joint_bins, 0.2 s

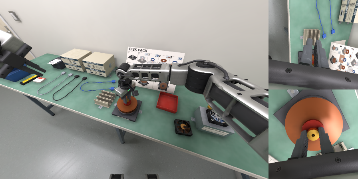R joints 80 2 -98 70 -96 79 -161, 461 45 93, -1 -1 -100, -77 64 0, 24. L joints 110 86 -85 126 87 -87 -75, 399 351 344, 48 0 -88, 80 -41 44, 6. Torso joints 461. Base. Head 0 46. Camera 121 0 534, 70 0 -72, 0 -100 0

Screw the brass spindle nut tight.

127 128 130 128 126 129 199 0 128 128 128 128 128 128 128 19 128 128 128 128 128 128
